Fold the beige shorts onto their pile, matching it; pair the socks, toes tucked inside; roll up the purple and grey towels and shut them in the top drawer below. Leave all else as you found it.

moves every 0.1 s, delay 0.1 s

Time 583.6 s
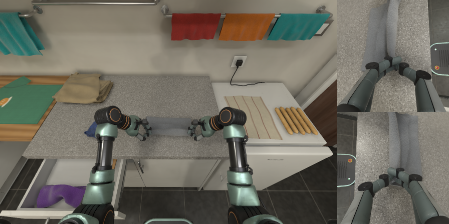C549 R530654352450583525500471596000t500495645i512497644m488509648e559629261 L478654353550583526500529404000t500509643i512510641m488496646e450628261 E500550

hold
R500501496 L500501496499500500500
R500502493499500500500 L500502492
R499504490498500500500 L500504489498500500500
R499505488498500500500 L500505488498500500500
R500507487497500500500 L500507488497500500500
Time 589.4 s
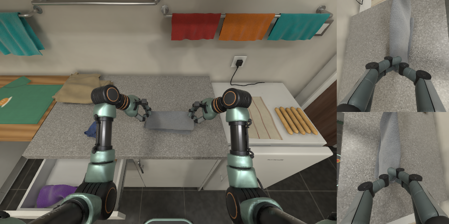C549 R529635367450578536500458591000t500495644i512497644m488509648e559624275 L478635370550579537500542409000t500509643i512510641m488496646e450622277 E500550

R500493521506501500500 L500494521505500499500
R500496520505501500500 L500495521505499499500
R500497521505500500500 L500497521505499500500
R500499521505500500500 L500499521506500500500
R501501521505500500500 L500501521505500500500
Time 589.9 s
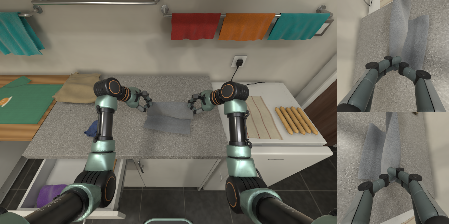C549 R529633379450575543500450586000t500495644i512497644m488509648e560621281 L478633382550575543500550413000t500509643i512510641m488496646e449618283 E500550

R500503521505500500500 L500503522505500500500
R500504521506500500500 L500504521505500500500
R500505521505500500500 L500505520505500500500
R500506521505500500500 L500506520505500500500
R500507520505501500500 L500507520505499500500
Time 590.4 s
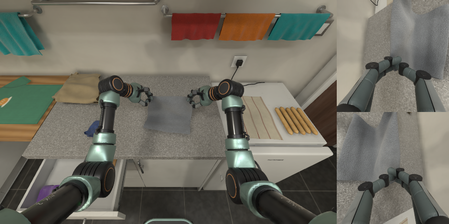C549 R529636392449570550500442581000t500495644i512497644m488509648e560617286 L478636395550571550500558418000t500508643i512510641m488496646e448615288 E500550

R501509519505501500500 L500509519505499500500
R501510518505500499500 L500510519505500500500
R501511518505500499500 L500512518505500500500
R500513517505500500500 L500512517505500500500
R500514516504500500500 L500514515504500500500
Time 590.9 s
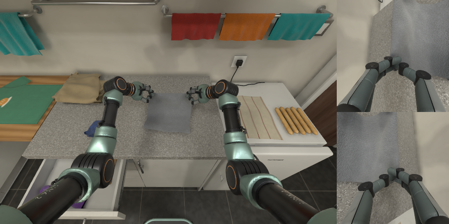C549 R529641401450567555500436577000t500495644i512497644m488509648e560614290 L478641405550567555500564423000t500508643i512510641m488496646e447611293 E500550

R500515514504500500500 L500515514504499500500
R500516513504501500500 L499517513504499500500
R500518512504501500500 L500517512504500500500
R500518511504500500500 L500518512504500500500
R500518511503500500500 L500518511503500500500
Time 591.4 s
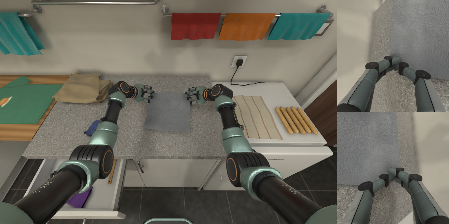C549 R529651410450562560500430572000t500495644i512497644m488509648e560610295 L478651413550562560500569428000t500508643i512510641m488496646e447605299 E500550

R500519510502500500500 L500519510502500500500
R500518509502500500500 L500518508502500500500
R501515505502500500500 L499515504502500500500
R501510501 L499510501502499501500
R500505499 L499504498
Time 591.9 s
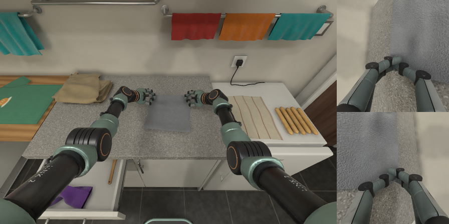C549 R529660414449560562500428570000t500495644i512497644m488509648e561604300 L478660418550560562500572430000t500508643i512510641m488496646e446594307 E500550

hold
hold
Li500511493
R500498497
hold
